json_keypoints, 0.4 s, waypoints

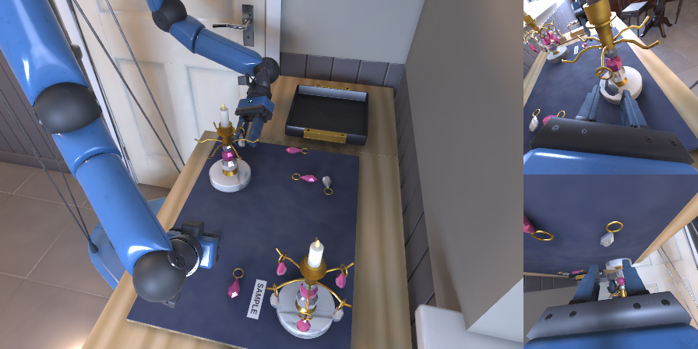R 430 -343 75, -2 79 -62, -100 -2 0, 42. L 435 -46 83, -7 -89 -46, -86 28 -42, 38. Base. Camera 634 -731 668, -16 69 -71, 98 22 0
{"right": {"points": [432.0, -437.7, 148.7, 460.7, -342.6, 74.6, 399.1, -344.0, 74.7]}, "left": {"points": [443.2, 60.3, 137.4, 409.9, -38.0, 70.7, 459.6, -54.4, 94.9]}, "base": [0.0, 0.0, 0.000]}

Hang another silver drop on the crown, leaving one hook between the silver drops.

{"right": {"points": [432.3, -438.4, 148.9, 461.2, -343.6, 74.6, 399.6, -344.7, 74.8]}, "left": {"points": [448.2, 85.0, 150.9, 414.9, -8.8, 77.1, 463.4, -30.5, 108.5]}}
